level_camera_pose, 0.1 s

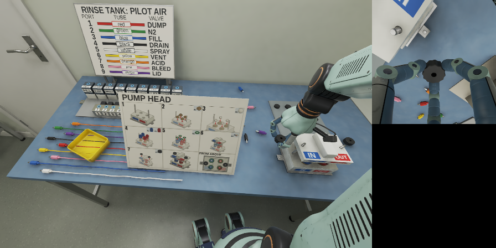R 345 485 299, 0 100 0, -99 0 -12, 29, tips 0 -22 146, 19 11 147, -20 12 146. Base. Head -10 53. Camera 610, 0 80 60, 100 0 0
R586621325500600500401500488029t500500500i500500500m500500500 B500500500 E500500

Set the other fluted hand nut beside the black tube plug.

R582634326499600501400499499015t500509496i486492494m512492494
